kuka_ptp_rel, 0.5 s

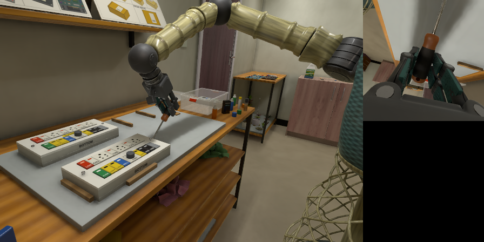R joints 118 43 47 98 109 104 0, 674 -379 908, -46 -42 -78, 69 -73 -1, 30. Torso joints 564. Base. Camera 841 389 1138, -26 -91 -34, -97 25 5

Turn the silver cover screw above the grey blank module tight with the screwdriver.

PTP_REL {A1 3.02, A2 -0.97, A3 -1.43, A4 -0.17, A5 1.92, A6 -5.33, A7 -1.01}
GRIP(26.9)
SET_torso({t1 1.0})
